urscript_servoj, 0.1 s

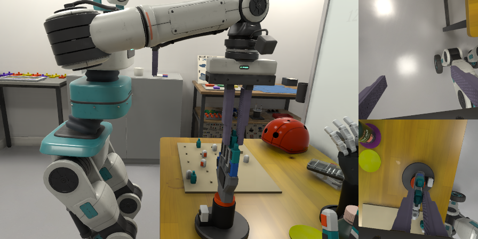R joints 98 78 -85 96 -87 103 -73, 417 -470 239, 1 0 -100, -100 -1 -1, 17. L joints 107 102 -74 139 -66 114 -138, 220 381 275, 0 0 -100, 0 -100 0, 128. Torso joints 329. Base. Camera 265 -973 432, 7 95 -29, 100 -5 5
servoj([1.7173, 1.3676, -1.4759, 1.6743, -1.5206, 1.7967, -1.2700]) # right
rq_move(221) # right
servoj([1.8663, 1.7770, -1.2848, 2.4292, -1.1520, 1.9828, -2.4090]) # left
rq_move(0) # left
set_torso([0.329])
set_base([0.000, 0.000, 0.0000])

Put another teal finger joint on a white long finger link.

rq_move(191) # right
set_base([0.000, 0.000, 0.0003])
